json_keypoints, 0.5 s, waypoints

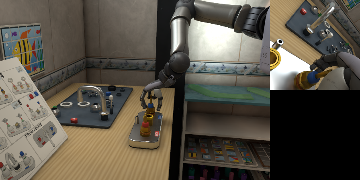R 452 -163 61, 0 1 -100, 80 -60 -1, 42, tips 13 12 104, 20 66 105, 5 66 105, -9 34 55. Base. Camera 622 707 396, -12 -95 -29, -99 12 1
{"arm": {"points": [452.8, -163.9, 181.1, 427.6, -144.6, 61.4, 477.1, -181.6, 60.9], "thumb": [12.9, 11.6, 104.3], "index": [20.3, 65.9, 105.0], "middle": [4.8, 66.1, 105.4], "ring": [-8.8, 33.8, 55.3]}, "base": [0.0, 0.0, 0.000]}

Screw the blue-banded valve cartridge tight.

{"arm": {"points": [455.2, -165.8, 180.8, 433.4, -171.5, 60.7, 477.1, -159.8, 60.8], "thumb": [12.9, 21.4, 104.1], "index": [20.2, 58.7, 105.0], "middle": [4.8, 58.0, 105.4], "ring": [-7.8, 33.8, 55.3]}}
